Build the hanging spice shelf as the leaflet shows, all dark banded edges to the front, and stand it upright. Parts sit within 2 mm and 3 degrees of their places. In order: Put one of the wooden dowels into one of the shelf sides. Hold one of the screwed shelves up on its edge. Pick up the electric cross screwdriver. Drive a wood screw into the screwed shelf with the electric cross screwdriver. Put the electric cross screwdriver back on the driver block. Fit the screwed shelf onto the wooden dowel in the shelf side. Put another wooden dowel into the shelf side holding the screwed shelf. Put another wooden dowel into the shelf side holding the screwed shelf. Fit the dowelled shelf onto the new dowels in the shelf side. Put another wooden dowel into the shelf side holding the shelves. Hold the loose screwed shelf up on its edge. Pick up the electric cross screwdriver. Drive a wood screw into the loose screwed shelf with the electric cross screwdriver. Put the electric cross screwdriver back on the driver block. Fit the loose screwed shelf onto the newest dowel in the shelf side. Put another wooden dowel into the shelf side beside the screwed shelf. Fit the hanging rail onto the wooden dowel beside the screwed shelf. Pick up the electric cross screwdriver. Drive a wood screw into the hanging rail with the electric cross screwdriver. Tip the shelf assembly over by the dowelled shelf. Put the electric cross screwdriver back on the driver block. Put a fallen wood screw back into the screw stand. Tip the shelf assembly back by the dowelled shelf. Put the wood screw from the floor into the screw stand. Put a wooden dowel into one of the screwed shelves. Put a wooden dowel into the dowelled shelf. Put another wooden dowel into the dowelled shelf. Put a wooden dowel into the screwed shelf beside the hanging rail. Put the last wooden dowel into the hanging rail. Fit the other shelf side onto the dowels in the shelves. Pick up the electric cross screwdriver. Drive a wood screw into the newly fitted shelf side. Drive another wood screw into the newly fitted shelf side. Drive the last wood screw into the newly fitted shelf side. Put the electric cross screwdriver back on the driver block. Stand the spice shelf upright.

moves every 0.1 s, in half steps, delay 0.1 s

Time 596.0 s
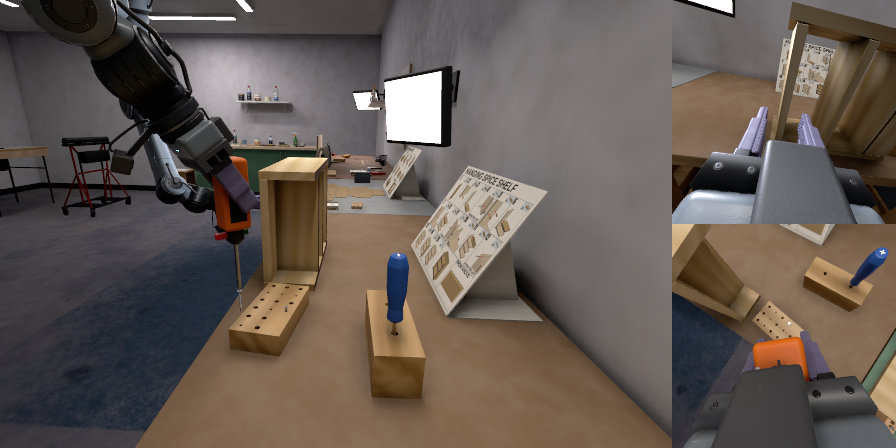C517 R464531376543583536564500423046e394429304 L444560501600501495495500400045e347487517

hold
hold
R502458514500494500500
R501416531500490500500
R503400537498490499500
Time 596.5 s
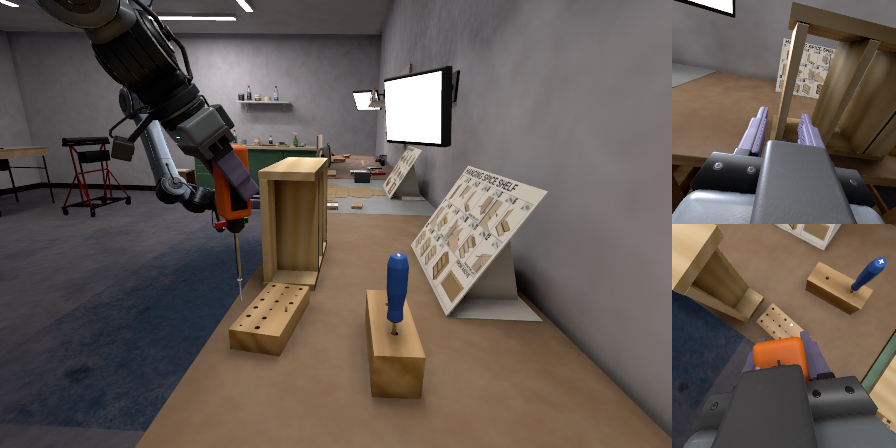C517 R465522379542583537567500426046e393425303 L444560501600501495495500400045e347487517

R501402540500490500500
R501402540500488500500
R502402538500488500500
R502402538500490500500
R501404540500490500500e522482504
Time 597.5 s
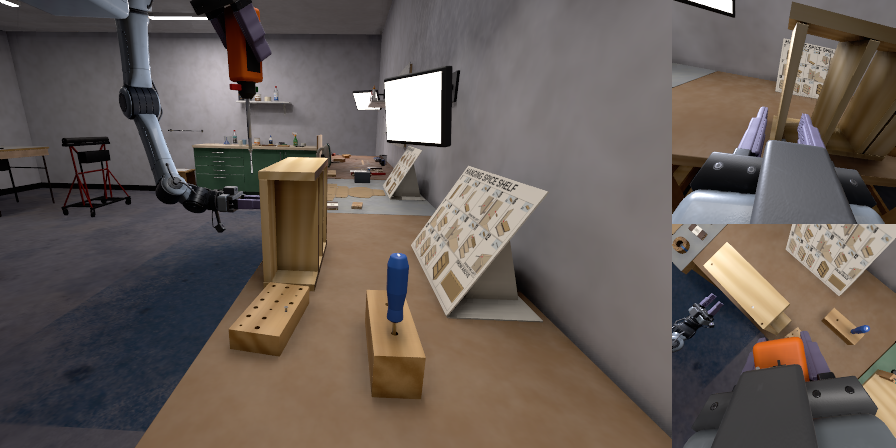C517 R465473405534583545580499441046e409418308 L444560501600501495495500400045e347487517

R506462596500490500500
R505478602501492498500
R504492604501492498500
R504500604500492500500e578510583
R503502603500492500500e572490587
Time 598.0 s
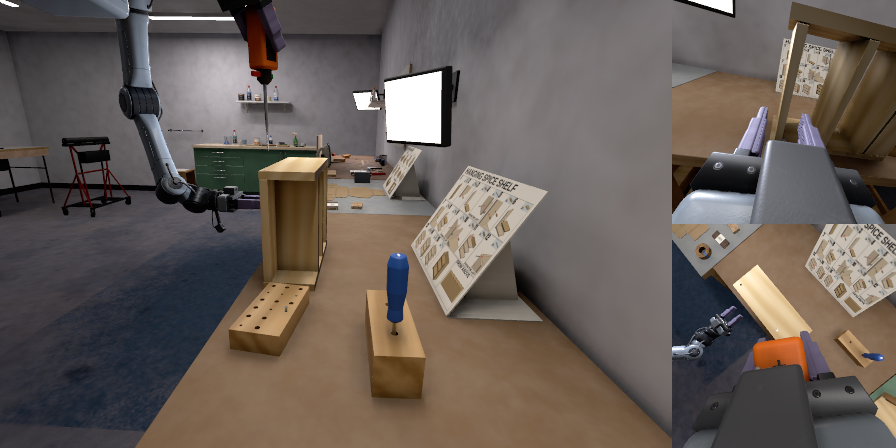C517 R467468433530583548585499448046e433423329 L444560501600501495495500400045e347487517

R503502601500492500500e563490587
R503502601500494500500e555500590
R503502601502494501500e545504592
R504502604503492499500e537502595
R505502602501492498500
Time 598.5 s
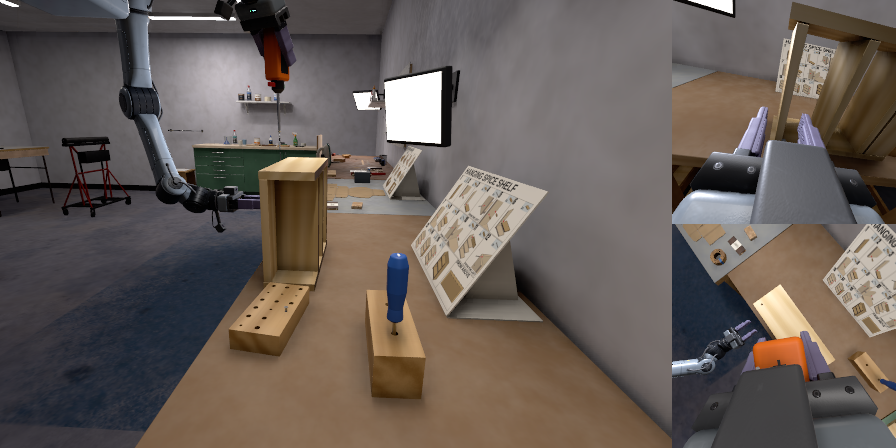C517 R468469461527582550589500454046e448423354 L444560501600501495495500400045e347487517

R503502601500492500500
R503502601500494500500
R503502601501494498500
R504502599501494498500
R504508595500494500500
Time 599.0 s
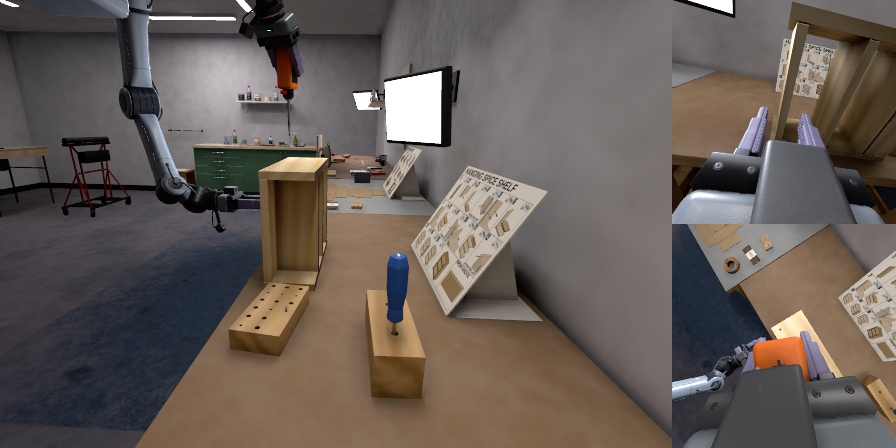C517 R469471490524582551592499460046e453423381 L444560501600501495495500400045e347487517

R503522579502494501500
R502532556e494508546
R502524528500498500500
hold
hold
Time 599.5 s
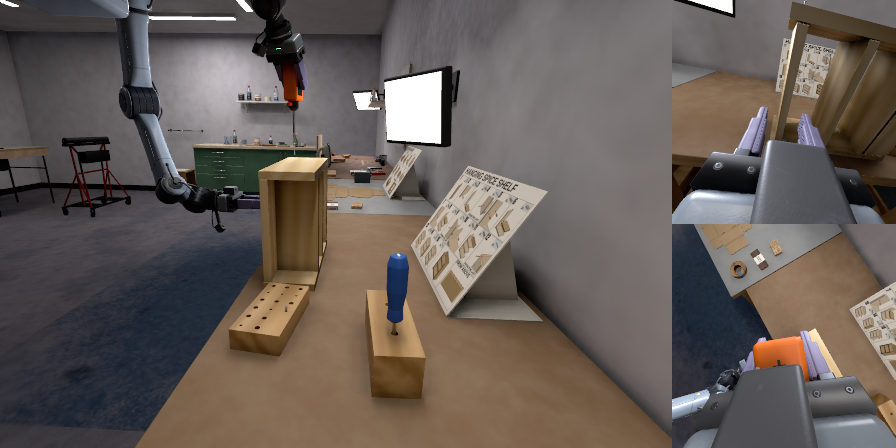C517 R470476503522582552593499463046e452424393 L444560501600501495495500400045e347487517

hold
hold
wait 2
R502502501
R504506500
R503506499
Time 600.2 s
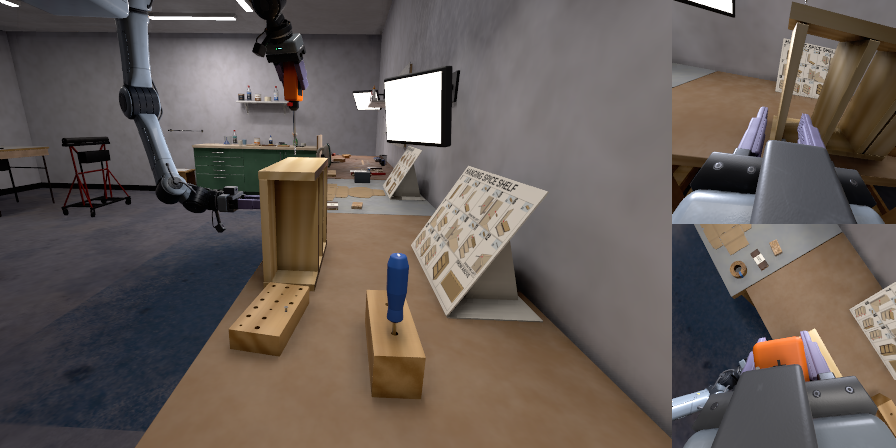C517 R470477503522582552593499463046e452424393 L444560501600501495495500400045e347487517

R500504500
R500504500
R500504500
R500506500
R500506500
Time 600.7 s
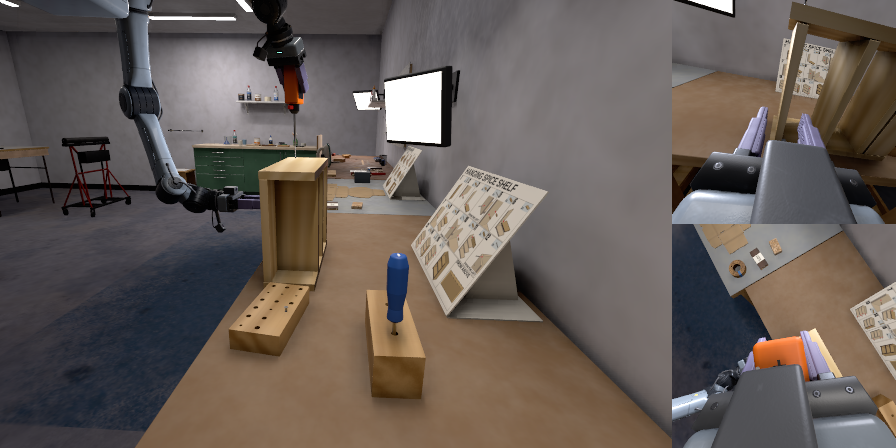C517 R470478503522582552593499463046e451425392 L444560501600501495495500400045e347487517

R500506500
R501508498
R500510500
R500510500
hold
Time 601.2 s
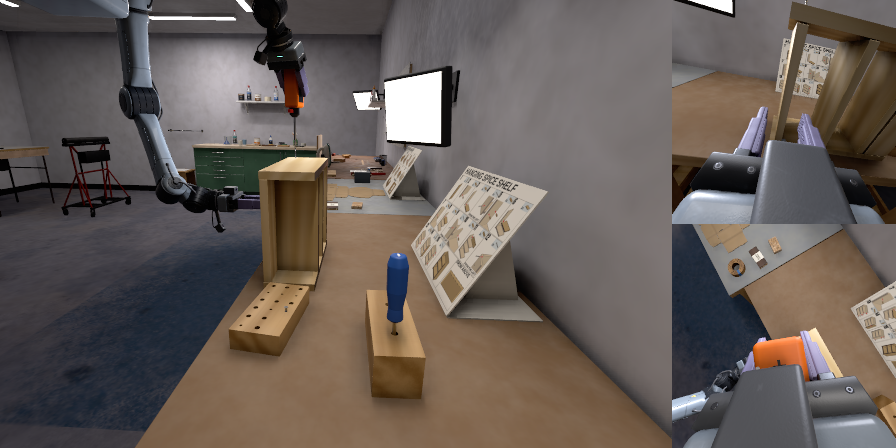C517 R470481503522582552593499463046e451427392 L444560501600501495495500400045e347487517

hold
hold
R500500500
R500502500
R500504500
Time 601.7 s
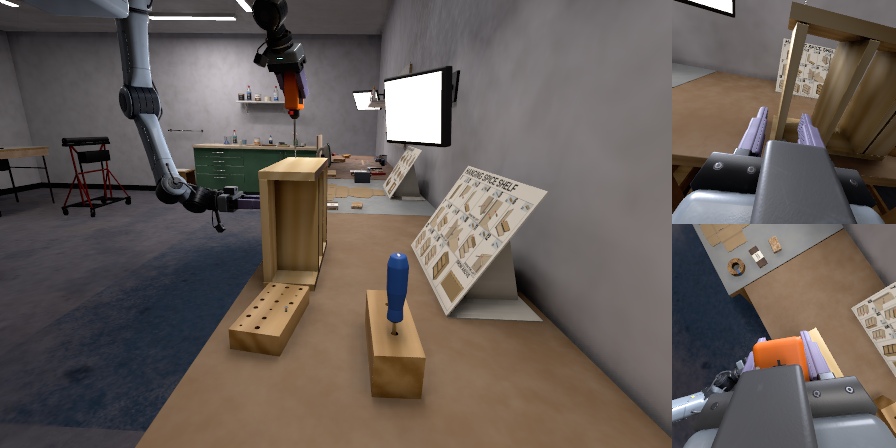C517 R470482503522582552593499463046e451427392 L444560501600501495495500400045e347487517

R500504500
R500506500
R500506500
R500508500
R500512500
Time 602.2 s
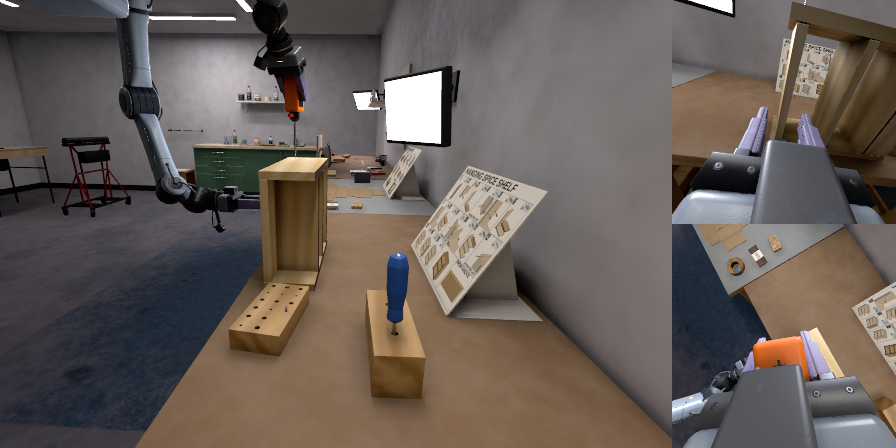C517 R470484503522582552593499463046e451428392 L444560501600501495495500400045e347487517

R500516500
R499520497501500498500
R499522497
hold
hold
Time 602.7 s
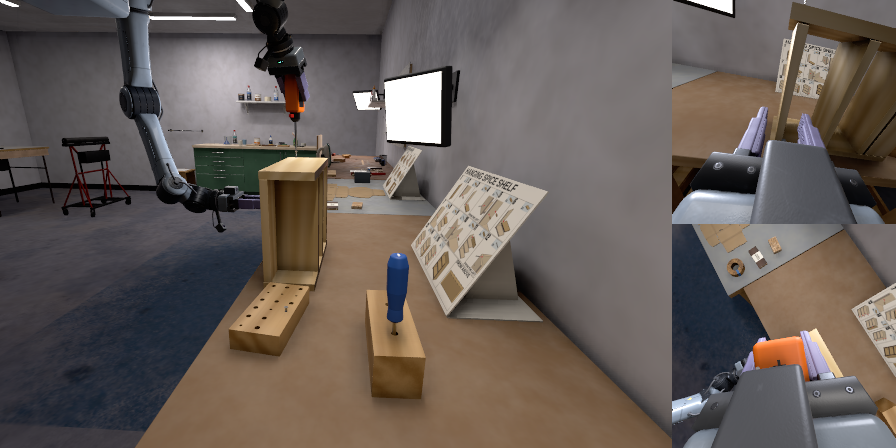C517 R471484503522582553593499463046e451428392 L445560501600500495495500400045e347487517

R498522499
hold
hold
hold
R500520500
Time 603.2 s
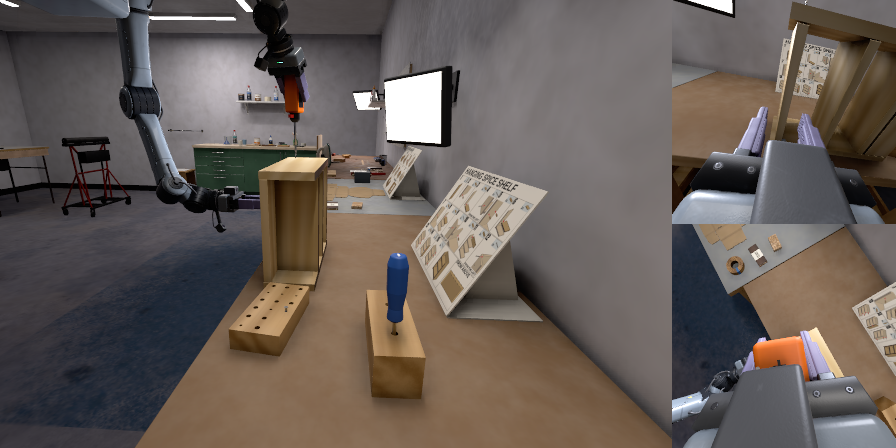C517 R470484503521583552593499463046e451428392 L444560501600500495495500400045e347487517

R500520500
R500520500
hold
hold
R500518500
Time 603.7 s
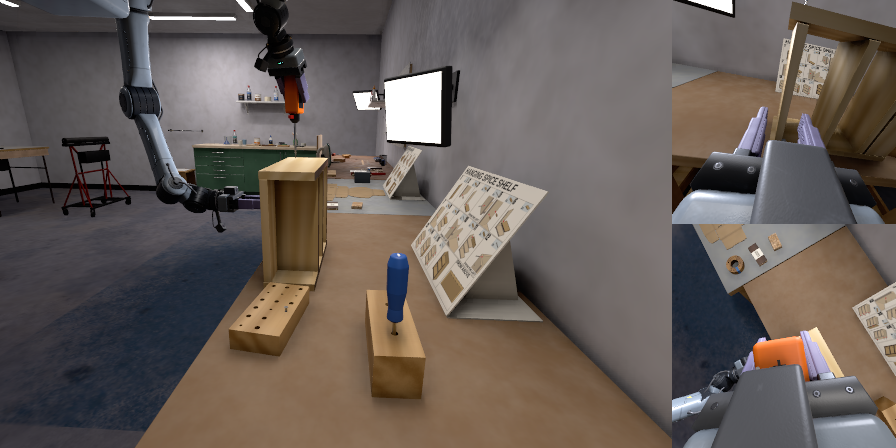C517 R470485503521583552593499463046e450428392 L444560501600500495495500400045e347487517

R500518500
R500518500
R500518500
R500518500
R500518500
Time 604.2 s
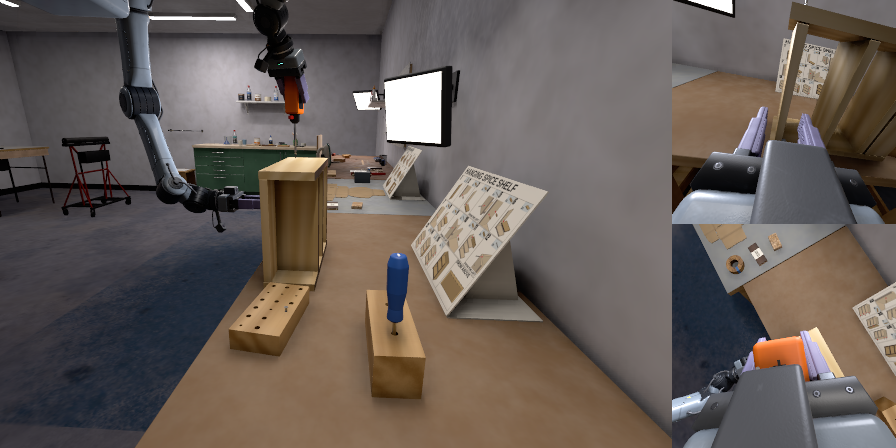C517 R470485503521583552593499463046e450428392 L444560501600500495495500400045e347487517

hold
R500518500
hold
R500518500
hold
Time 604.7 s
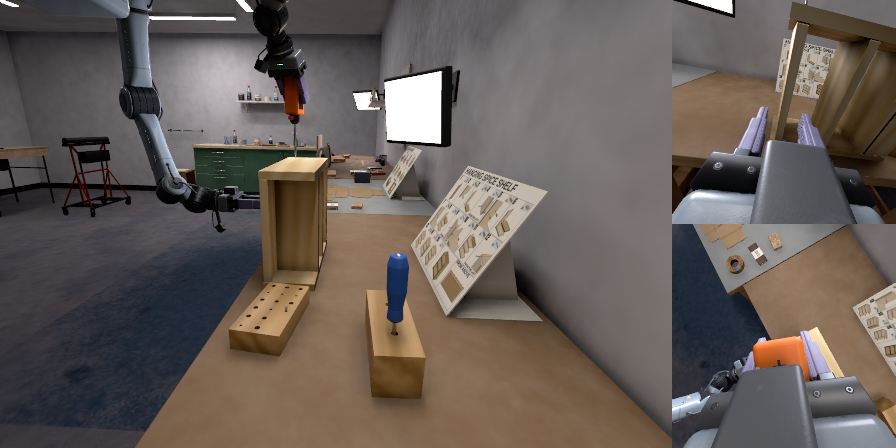C517 R470485503521583552593499464046e450429392 L444560501600500495495500400045e347487517

R500518500
hold
hold
R500518500
hold
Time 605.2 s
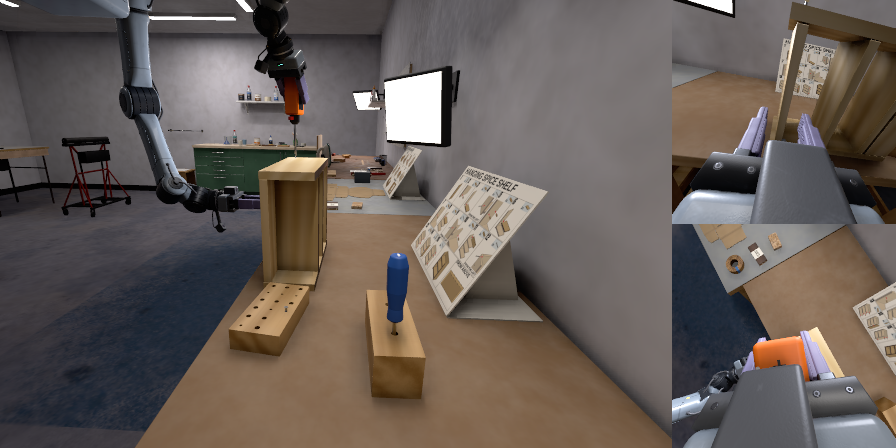C517 R470486503521583552593499464046e450429392 L444560501600500495495500400045e347487517

hold
R500518500
hold
R500518500
hold
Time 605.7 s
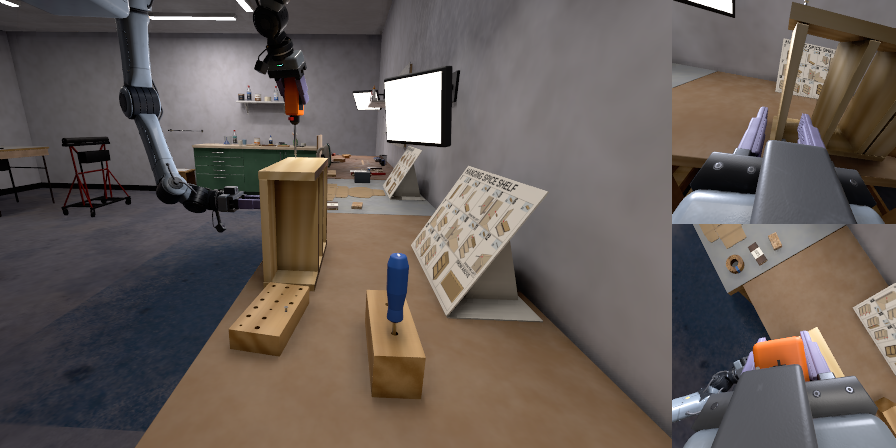C517 R470486503521583552593499464046e450429392 L444560501600500495495500400045e347487517

R500518500
hold
R500518500
hold
R500520500
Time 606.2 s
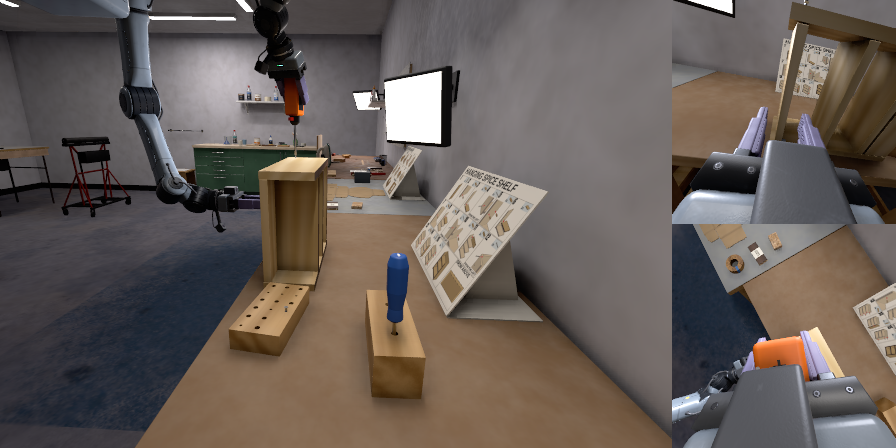C517 R470486503521583552593499464046e450429392 L444560501600500495495500400045e347487517

hold
hold
R500518500
hold
R500522500
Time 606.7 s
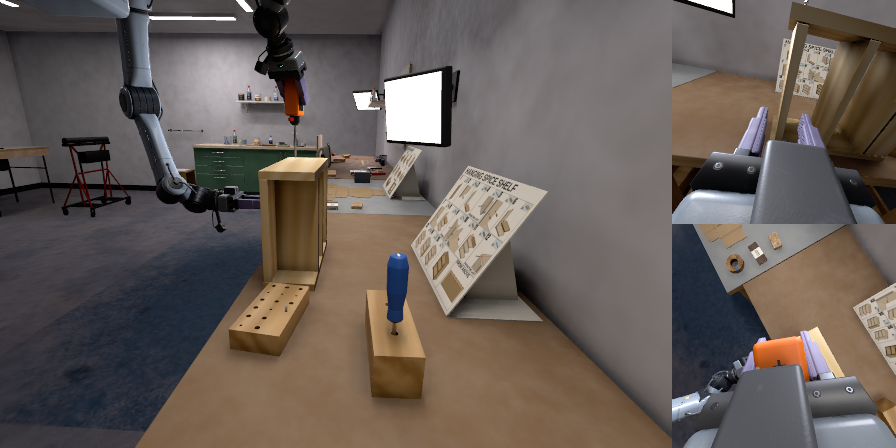C517 R470486503521583552593499464046e450429392 L444560501600500495495500400045e347487517

R500524500
hold
R500526500
hold
hold
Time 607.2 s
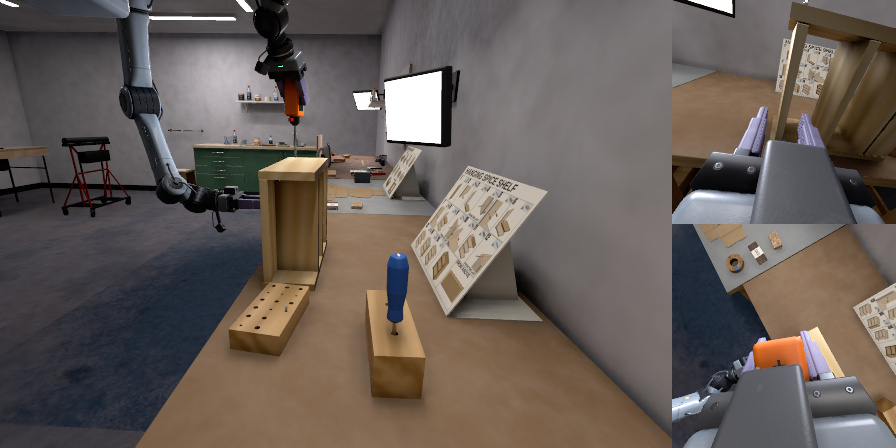C517 R470486503521583552593499464046e450429393 L445560501600500495495500400045e347487517

hold
hold
R500524500
hold
R500524500
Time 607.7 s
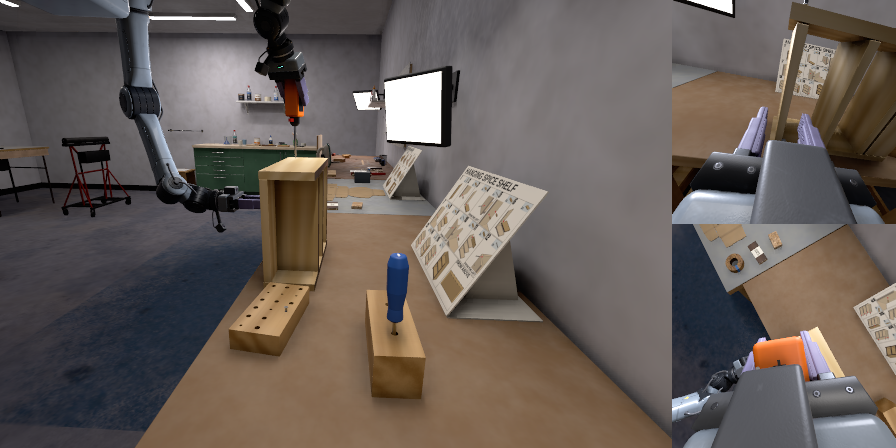C517 R470487503521583552593499464046e450429393 L444560501600500495495500400045e347487517

hold
R500524500
hold
R501524498
hold
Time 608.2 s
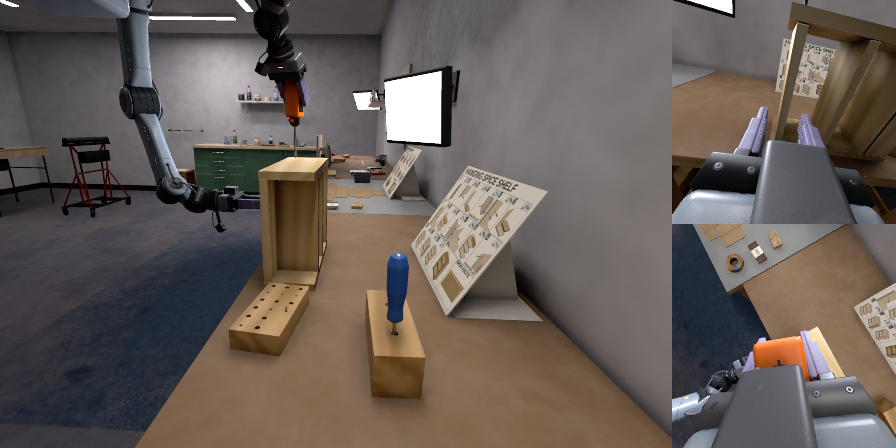C517 R470487503521583552593499464046e450430392 L444560501600500495495500400045e347487517

R500524500
R500524500
hold
hold
R500524500
